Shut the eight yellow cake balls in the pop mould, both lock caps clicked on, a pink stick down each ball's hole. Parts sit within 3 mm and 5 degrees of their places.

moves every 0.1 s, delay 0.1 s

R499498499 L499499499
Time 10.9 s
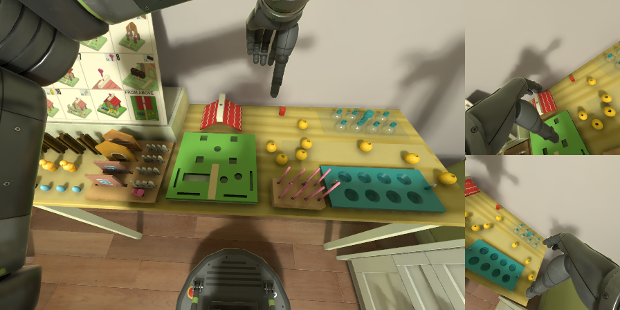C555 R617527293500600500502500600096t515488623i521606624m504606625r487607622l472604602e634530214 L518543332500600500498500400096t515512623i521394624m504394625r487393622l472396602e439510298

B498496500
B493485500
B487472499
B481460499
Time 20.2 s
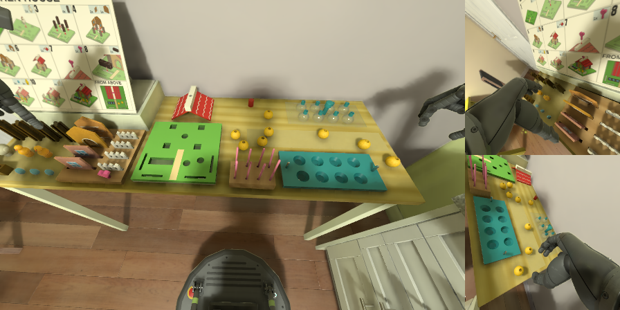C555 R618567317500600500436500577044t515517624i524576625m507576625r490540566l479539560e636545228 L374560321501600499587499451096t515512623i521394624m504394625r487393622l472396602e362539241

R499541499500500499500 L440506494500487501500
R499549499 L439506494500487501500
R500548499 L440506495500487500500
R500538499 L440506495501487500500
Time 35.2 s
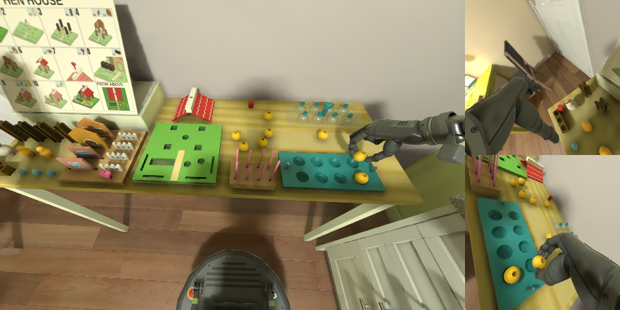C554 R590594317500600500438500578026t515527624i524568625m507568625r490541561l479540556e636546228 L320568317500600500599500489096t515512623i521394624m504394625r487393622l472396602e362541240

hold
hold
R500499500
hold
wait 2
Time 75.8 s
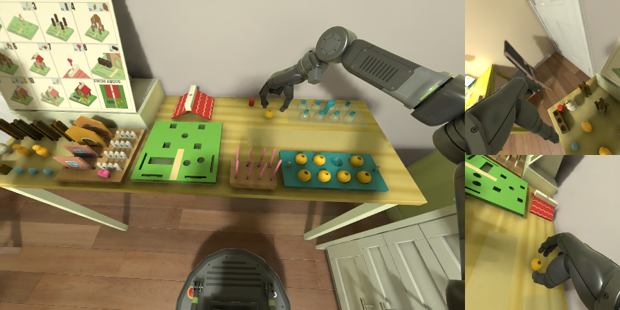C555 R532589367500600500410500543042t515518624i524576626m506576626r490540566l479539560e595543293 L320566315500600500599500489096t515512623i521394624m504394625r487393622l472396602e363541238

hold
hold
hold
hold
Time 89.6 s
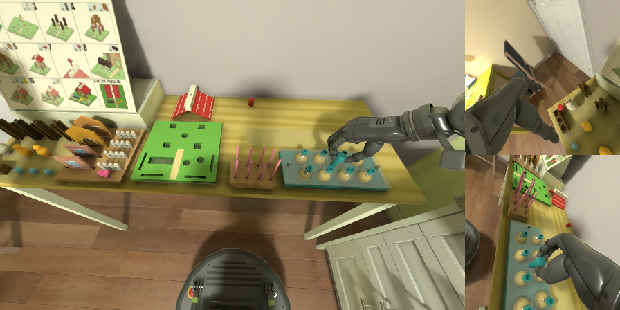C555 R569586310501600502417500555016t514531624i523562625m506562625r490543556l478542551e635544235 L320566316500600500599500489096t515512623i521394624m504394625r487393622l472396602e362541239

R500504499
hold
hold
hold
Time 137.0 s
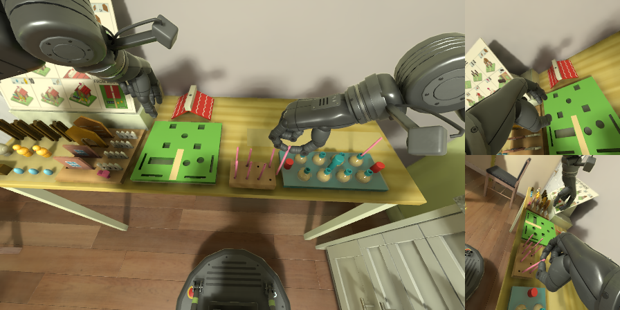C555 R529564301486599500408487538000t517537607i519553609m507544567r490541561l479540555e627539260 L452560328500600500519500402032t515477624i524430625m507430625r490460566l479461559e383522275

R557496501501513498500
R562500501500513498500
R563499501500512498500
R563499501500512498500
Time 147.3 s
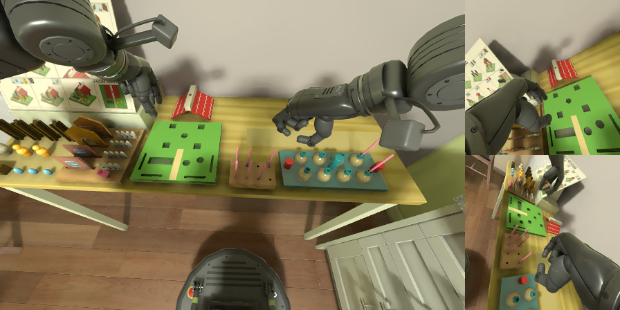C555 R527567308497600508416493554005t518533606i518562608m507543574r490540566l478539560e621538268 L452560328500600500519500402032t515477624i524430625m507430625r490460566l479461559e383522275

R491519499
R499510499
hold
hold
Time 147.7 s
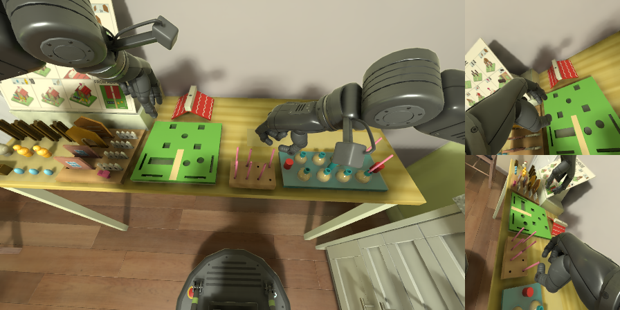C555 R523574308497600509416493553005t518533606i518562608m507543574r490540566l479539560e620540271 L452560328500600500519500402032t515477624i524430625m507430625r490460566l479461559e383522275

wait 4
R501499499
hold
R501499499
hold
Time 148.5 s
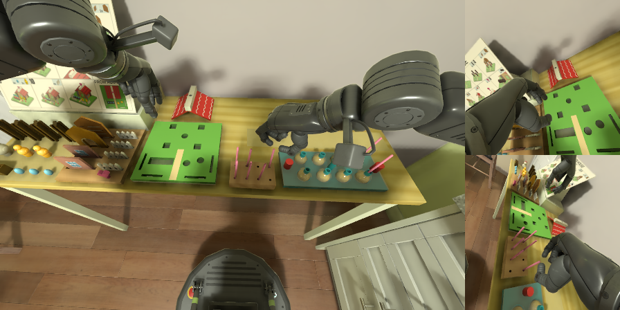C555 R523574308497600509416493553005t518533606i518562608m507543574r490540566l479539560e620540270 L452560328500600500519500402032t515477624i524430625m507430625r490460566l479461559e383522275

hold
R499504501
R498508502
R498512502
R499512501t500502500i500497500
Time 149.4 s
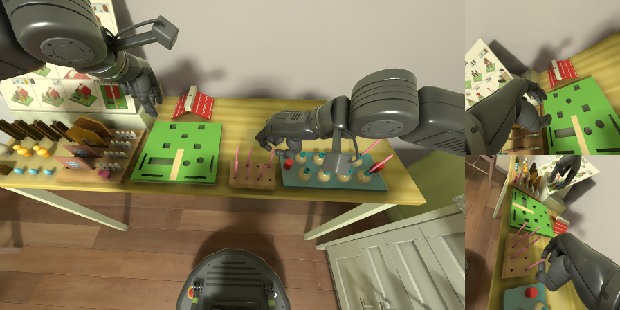C555 R523580309497600509416493553000t518536606i518557608m507543574r490540566l479539560e620543271 L452560328500600500519500402032t515477624i524430625m507430625r490460566l479461559e383522275

Rt500501500i501495500
Rt500497500i500499500
Rt500500498i500499498m500500499r500500499l500500499
Rt500501498i500499498m500500497r500500497l501500497
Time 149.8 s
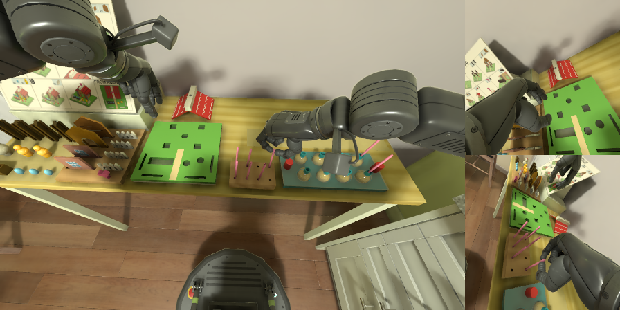C555 R523580309497600509416493553000t517535606i519554608m507543574r490540566l478539560e620543271 L452560328500600500519500402032t515477624i524430625m507430625r490460566l479461559e383522275

Rt500503499i500497499
R499496499m500500497r500500497
R499489498500499500500m500500497r500500497l500500498
R499478498l500500498
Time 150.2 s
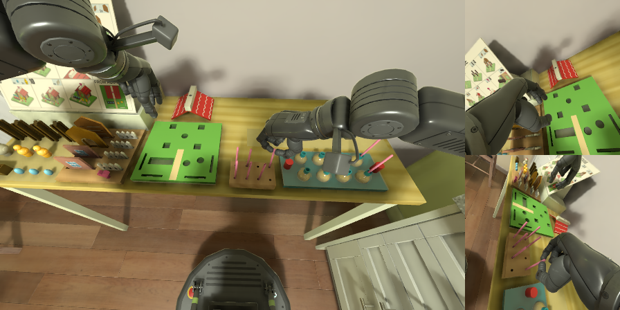C555 R523578309497600508415493553000t517536606i519553608m507543569r490540562l479539556e620542271 L452560328500600500519500402032t515477624i524430625m507430625r490460566l479461559e383522275

R499466499500500501500t501503499i501497499m500500498r500501498l500501498
R507458500
R521458502499500501500m500501499l500501499
R538467505499500501500e518492472
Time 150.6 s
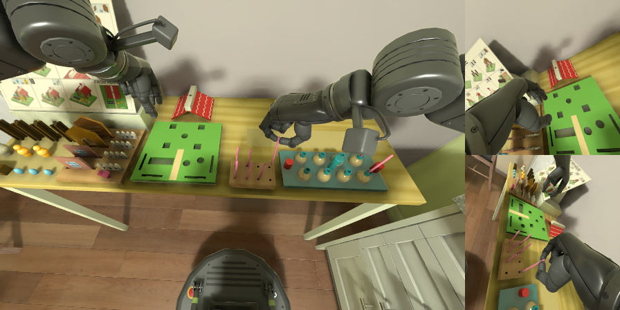C555 R526565309496600508415492553000t518536606i520552608m507544568r490541560l479540555e621537269 L452560328500600500519500402032t515477624i524430625m507430625r490460566l479461559e383522275

R552481508499500502500
R561492509499500502500
R563498509
R564499509499500501500
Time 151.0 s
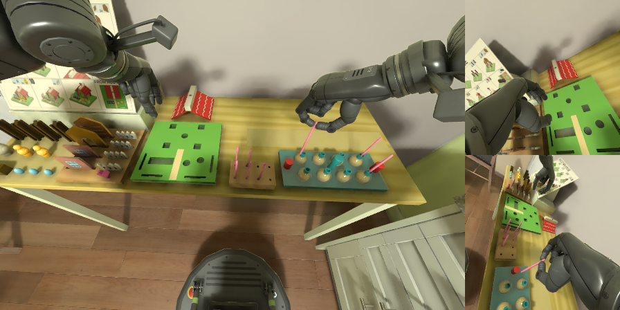C555 R547560313493600507416491553000t518536606i520552608m507544568r490541560l478541554e629540254 L452560328500600500519500402032t515477624i524430625m507430625r490460566l479461559e383522275

R563498509
R560500509499500501500
R555505508
R540511506
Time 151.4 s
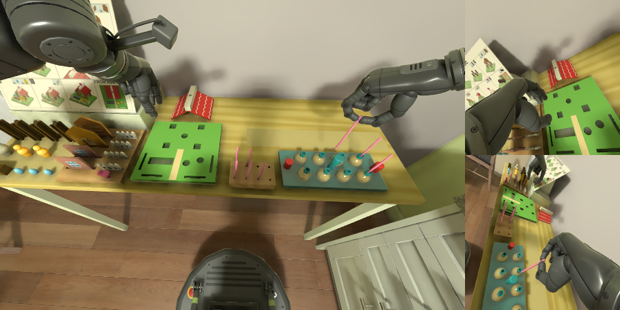C555 R570561317491599506416490553000t518536606i520552608m507544568r490541560l478541554e633543242 L452560328500600500519500402032t515477624i524430625m507430625r490460566l479461559e383522276

R523514503
R507512500
R500506499
hold
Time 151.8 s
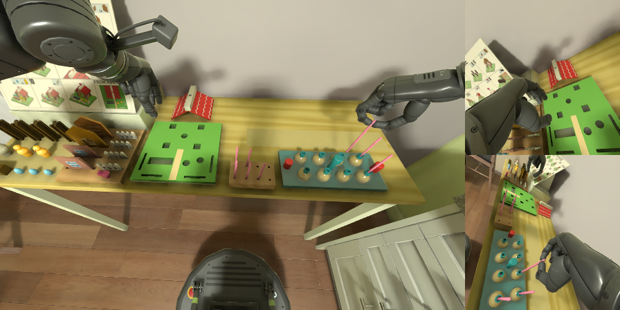C555 R576566318492599506416490553000t518536606i520552608m507544568r490541560l478541554e634544239 L452560328500600500519500402032t515477624i524430625m507430625r490460566l479461559e383522276

R499499499
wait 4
R498499499
hold
hold
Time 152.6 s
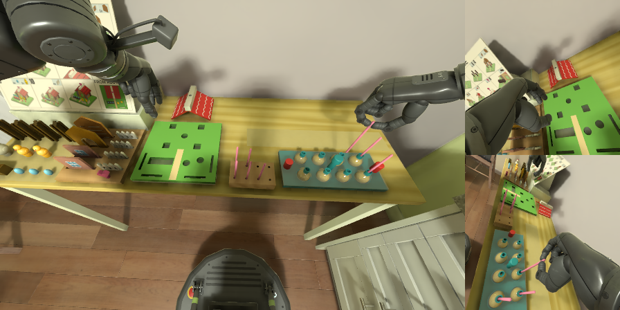C555 R575566318492600506416490553000t518536606i520552608m507544568r490541560l478541554e634544239 L452560328500600500519500402032t515477624i524430625m507430625r490460566l479461559e383522276

hold
R499501500501500501500
R499505500502500502500
R499508499
R499510499
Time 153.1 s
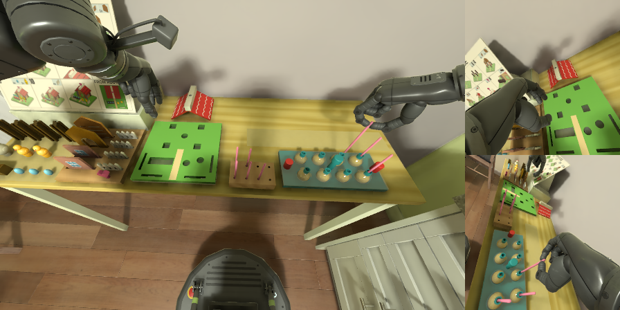C555 R575567318490599507416488553000t518536606i520552608m507544568r490541560l478541554e634544238 L452560328500600500519500402032t515477624i524430625m507430625r490460566l479461559e383522276

R499513499
R499514499
R499510499
R500504499
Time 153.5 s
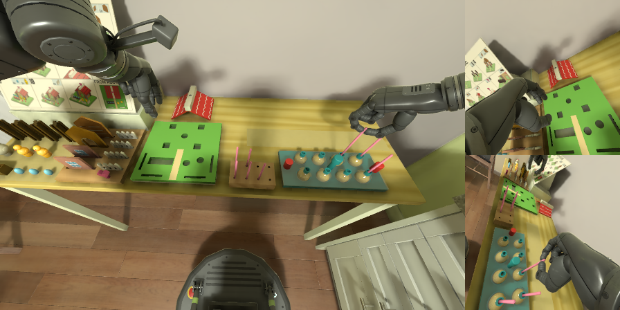C555 R575572318490599507416488553000t518536606i520552608m507544568r490541560l478541554e635545236 L452560328500600500519500402032t515477624i524430625m507430625r490460566l479461559e383522276

hold
hold
hold
R499501499t501504499i501495497m500500499r500501499l500500499
R499505499t501505498m500500497r500501498l500501498
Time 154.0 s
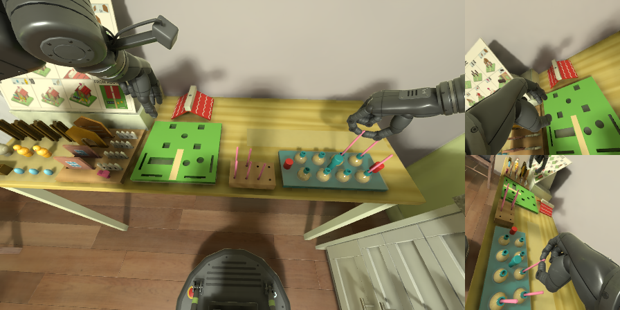C555 R575573318490599507416488553000t518536606i520552608m507544568r490541560l478541554e635545236 L452560328500600500519500402032t515477624i524430625m507430625r490460566l479461559e383522276

R499509499r500501497
R499511499t501506498i500495497m500500497l500501498
R499513499m500501498r499501498
R499513499t501505498l500500499
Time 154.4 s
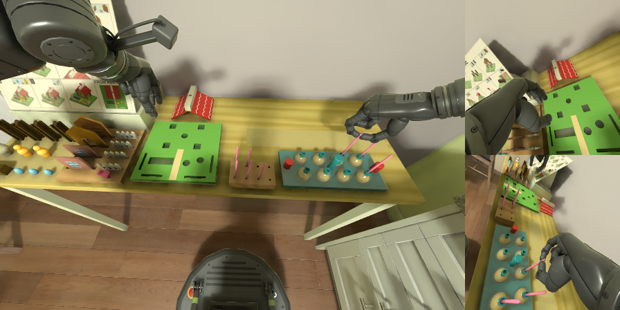C555 R575576318490599508416488553000t518537606i520552608m507544564r490542557l478542552e635546236 L452560328500600500519500402032t515477624i524430625m507430625r490460566l479461559e383522276

R499509499
hold
R499501499
hold
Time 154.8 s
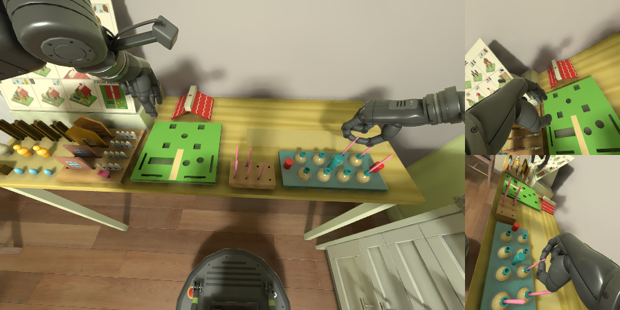C555 R575579318490599508416488553000t518537606i520552608m507545563r489543557l478542551e635546235 L452560329500600500519500402032t515477624i524430625m507430625r490460566l479461559e383522276

hold
hold
hold
hold
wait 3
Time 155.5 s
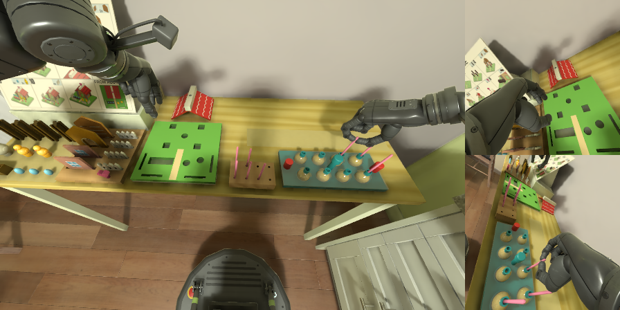C555 R575579318490599507416488553000t518537606i520552608m507545563r489543557l478542551e635546235 L452560329500600500519500402032t515477624i524430625m507430625r490460566l479461559e383522276

hold
hold
hold
hold
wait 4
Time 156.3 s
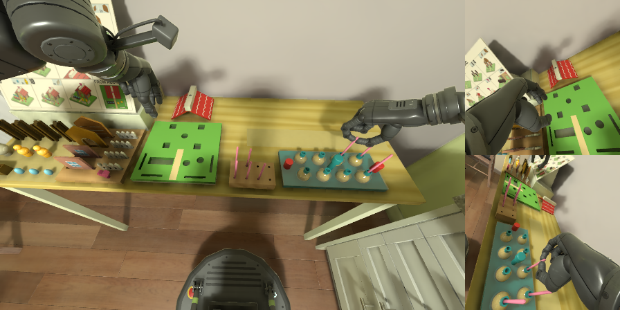C555 R575580318490599507416488553000t518537606i520552608m507545563r489543557l478542551e635546235 L452560329500600500519500402032t515477624i524430625m507430625r490460566l479461559e383522276

hold
hold
hold
hold
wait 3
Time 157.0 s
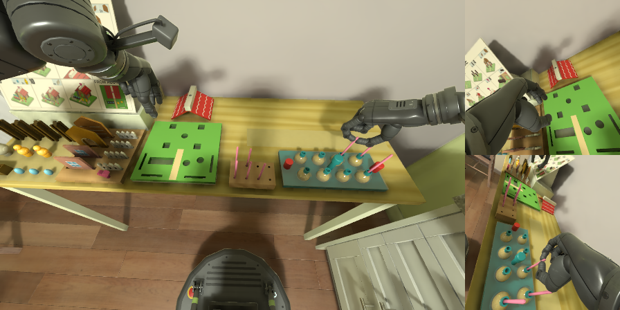C555 R575580318490599507416488553000t518537606i520552608m507545563r489543557l478542551e635546235 L452560329500600500519500402032t515477624i524430625m507430625r490460566l479461559e383522276

hold
hold
hold
hold
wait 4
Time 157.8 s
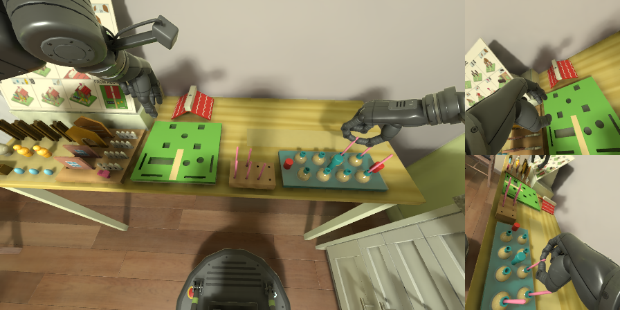C555 R575580318490599507416488553000t518537606i520552608m507545563r489543557l478542551e635546235 L452560329500600500519500402032t515477624i524430625m507430625r490460566l479461559e383522276

hold
hold
hold
hold
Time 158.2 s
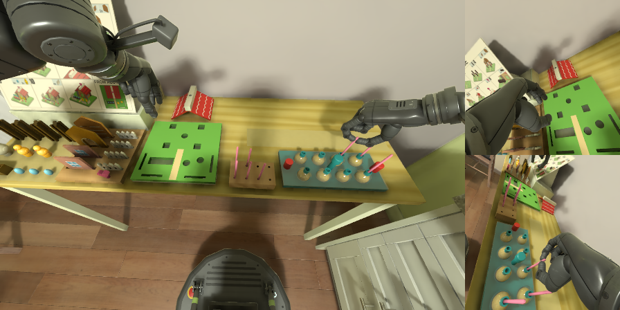C555 R575580318490599507416488553000t518537606i520552608m507545563r489543557l478542551e635546235 L452560329500600500519500402032t515477624i524430625m507430625r490460566l479461559e383522276

hold
hold
hold
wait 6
Rt502506498r500501499
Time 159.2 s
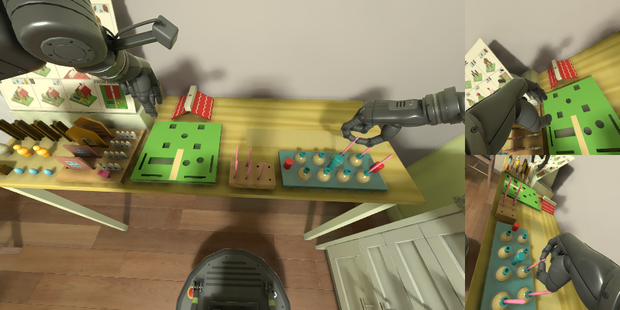C555 R575580318490599507416488553000t518537606i520552608m507545563r489543557l478542551e635546235 L452560329500600500519500402032t515477624i524430625m507430625r490460566l479461559e383522276

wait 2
Rt501503499i500498499
R499499499t499500500i500499500r500499500
Rt500499500i500501500
R499498499t500498500i500502500
Rt500497500i500503500
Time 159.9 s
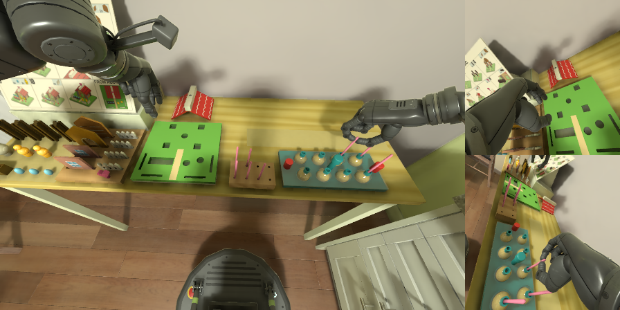C555 R575579318490599507416488553000t518535606i520553608m507545563r490542556l478542551e635546235 L452560329500600500519500402032t515477624i524430625m507430625r490460566l479461559e383522276

R499497499t500496501i500503500
R499493499t500495501i499507500m500499504r500500503l500500502
R500487499500501501500t500498500m500498507r500499504l501498505
R493478497499502501500t500500499m500498508r500498507l500499503
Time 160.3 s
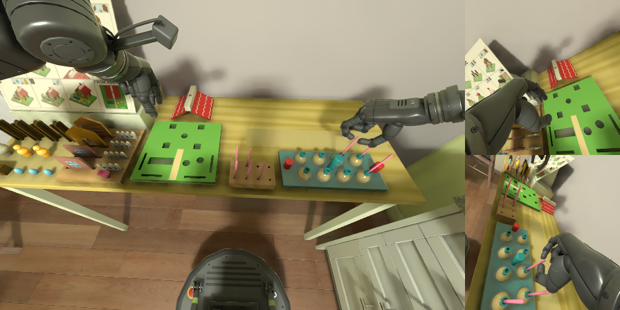C555 R575577318490599507416487553006t518531607i519560608m507544567r490542559l478541553e635546235 L452560328500600500519500402032t515477624i524430625m507430625r490460566l479461559e383522276

R484470494499504502500i499502500m499500506l501498505
R468472489499505502500t500501500m499500504r500499505l501499504e499493508
R454483484499507503500r500500502l501499503e499493507
R444494480498507503500m500500502r500500502l500500502
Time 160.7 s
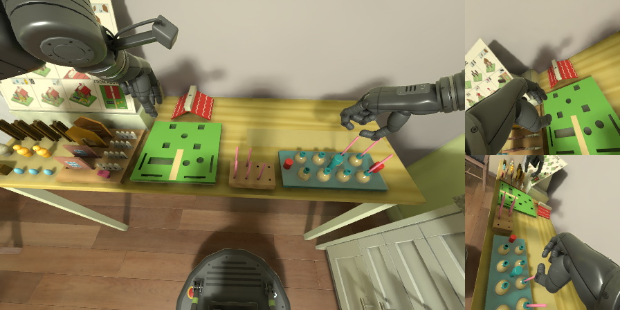C555 R565568314488599507420486559006t517532607i518562608m506543573r490540565l479539558e634544238 L452560328500600500519500402032t515477624i524430625m507430625r490460566l479461559e383522276

R441499478498506503500l500500501
R441499478498506503500
R440499479499506504500
R440498479499506504500
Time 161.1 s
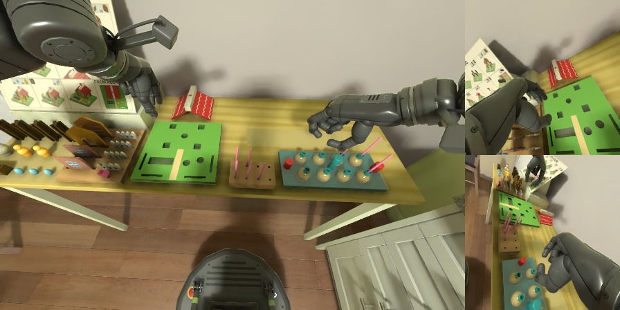C555 R542568307484599506426485565006t518532607i518562608m506543574r490540566l478539559e632543247 L452560329500600500519500402032t515477624i524430625m507430625r490460566l479461559e383522276

R442499479498506504500e481492544
R445502479498506503500e477490547
R451508481498506503500e474492545
R465512486
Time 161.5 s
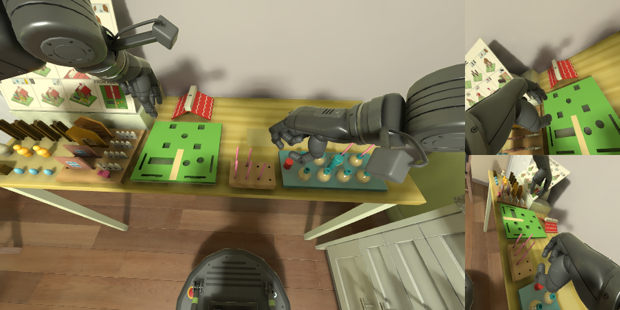C555 R522569299481598505431483571005t518532607i518562608m506543574r490540566l478539559e624539264 L452560328500600500519500402032t515477624i524430625m507430625r490460566l479461559e383522276

R481515493
R494512497500501501500
hold
hold
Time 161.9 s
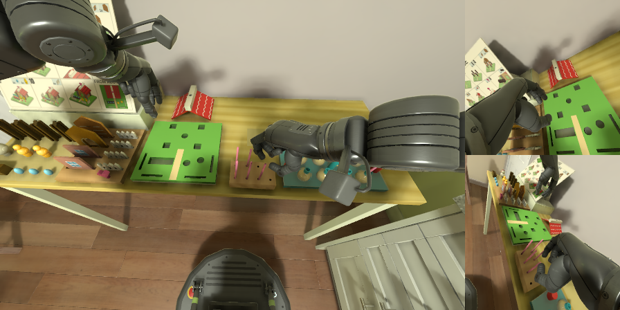C555 R517574297480598505433483572005t518532607i518562608m506543574r490540566l478539559e621541269 L452560328500600500519500402032t515477624i524430625m507430625r490460566l479461559e383522275

hold
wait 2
R500500499
R501500499
hold
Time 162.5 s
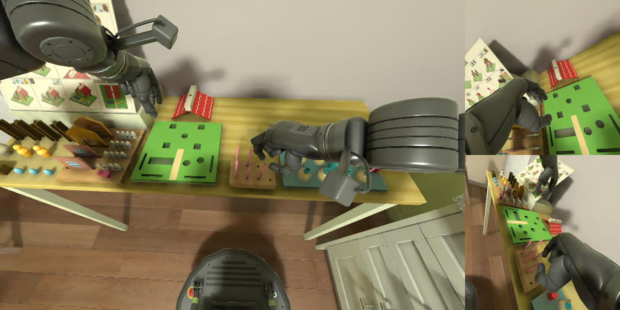C555 R517574297480598505433483572005t518532607i518562608m506543574r490540566l478539559e621541269 L452560328500600500519500402032t515477624i524430625m507430625r490460566l479461559e383522275

hold
hold
R499503502
R498508503
R498512503
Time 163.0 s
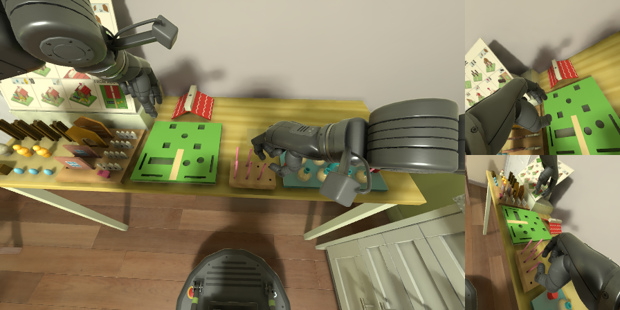C555 R517575298480598505433483572005t518532607i518562608m506543574r490540566l478539559e621542269 L452560328500600500519500402032t515477624i524430625m507430625r490460566l479461559e383522276

R499513501t500503500i500497500
R500510500t500505500i500495500
R500506500
Ri501495500
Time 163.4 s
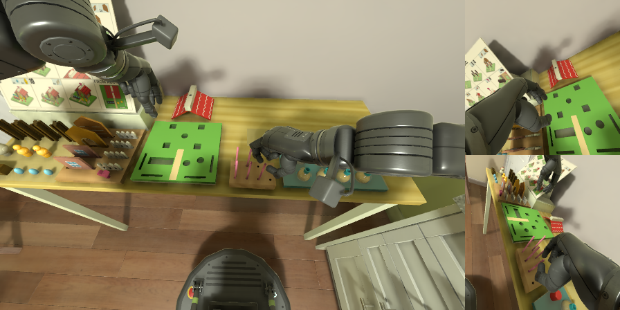C555 R516580299480598505433483572001t518535607i518559608m506543574r490540566l478539559e621545269 L452560328500600500519500402032t515477624i524430625m507430625r490460566l479461559e383522275

Ri501495500
Rt500501500i501495500
Rt500502500i500495500
Rt500499499i500499499
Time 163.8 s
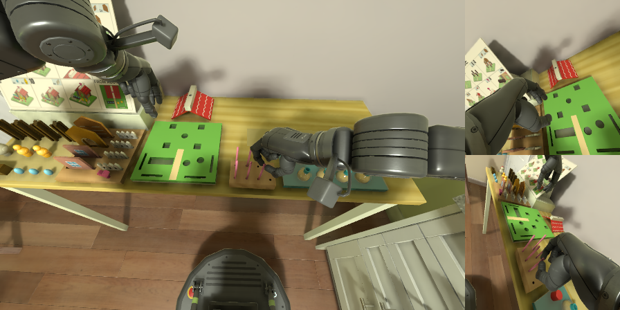C555 R516580299480598505433483572000t517537607i519554609m506543574r490540566l478539559e621545269 L452560328500600500519500402032t515477624i524430625m507430625r490460566l479461559e383522275

Rt500500498i500499498m500500497r500500498l501500498
Rt501503498i501496498r500500497
Rt500502500i500498500m500500499r500500499l500500499
R500498498t500500501i500500501m500500502r500500502l500500501
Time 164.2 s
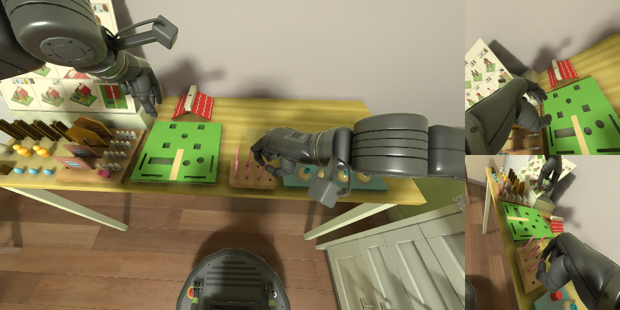C555 R516580299480598505433483572000t518537606i519553608m506543572r490540564l479539558e621545269 L452560328500600500519500402032t515477624i524430625m507430625r490460566l479461559e383522275

R500497498t500499501i500502501r500500502
R500497499t500498500i500503500
Rt500497500i499503500l500500501
R500498500t500496500i499503500
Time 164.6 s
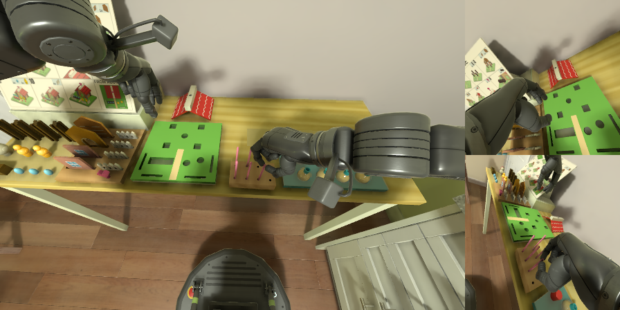C555 R516580299480598505433483572000t517536607i519555609m506544574r490540566l478539559e621545270 L452560328500600500519500402032t515477624i524430625m507430625r490460566l479461559e383522275

R501495498t500495501i499507500
R502491497t500498500i499505499
R502487496
R502486496t500501499i500501499
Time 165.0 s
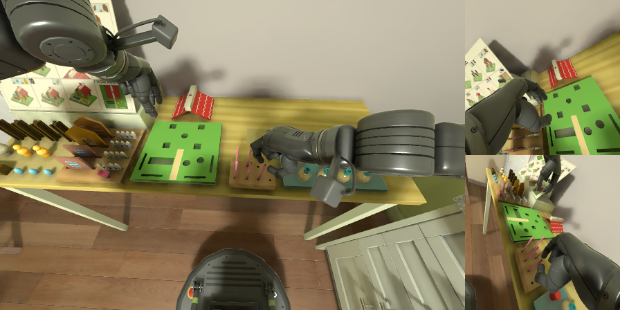C555 R517578298480598505433483572006t517531607i518561608m506544574r490540566l478539560e621543269 L452560328500600500519500402032t515477624i524430625m507430625r490460566l479461559e383522275

R502489496
R501494497
hold
hold
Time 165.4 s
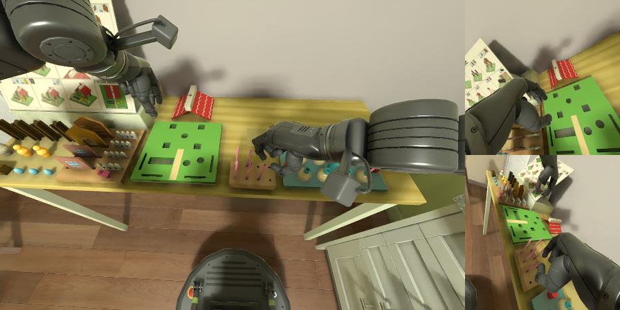C555 R517574297480598505433483572005t517532606i518562608m506544574r490540566l478539560e622542268 L452560328500600500519500402032t515477624i524430625m507430625r490460566l479461559e383522276

hold
hold
R498503500
R496507501
R496512502
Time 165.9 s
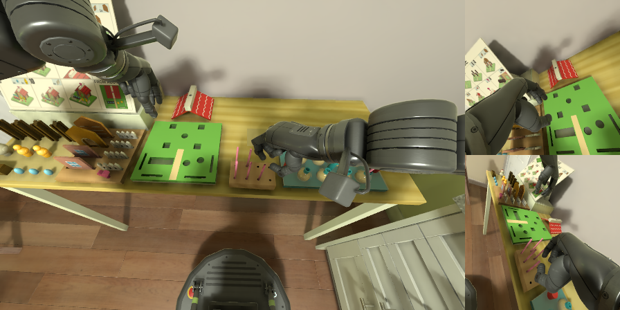C555 R516576298480598505433483572005t517532606i518562608m506544574r490540566l478539560e621543269 L452560328500600500519500402032t515477624i524430625m507430625r490460566l479461559e383522276

R497513501t500503500i500498500e498504503
R499510500t500505500i500495500
R500505500
R500502500i500495500
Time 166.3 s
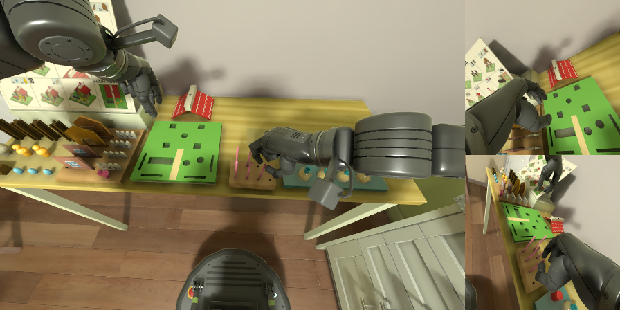C555 R516579298480598505433483572000t517536606i518558608m506543574r490540566l478539560e621544270 L452559328500600500519500402032t515477624i524430625m507430625r490460566l479461559e383522275

Ri500495500
Rt500501500i500495500
Rt500502500i501495500
Rt500498499i500499499
Rt501500498i501498498m500500499r500500499l501500499
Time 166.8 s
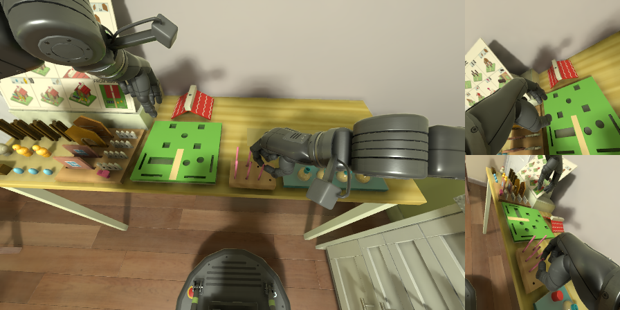C555 R516580298480598505433483572000t517537607i519553609m506543574r490540566l478539560e621544270 L452559328500600500519500402032t515477624i524430625m507430625r490460566l479461559e383522275

Rm500500497r500500497l501500497
Rt500503499i500497499
Rm500500497r500500497
Rm500500497r500501498l500501498
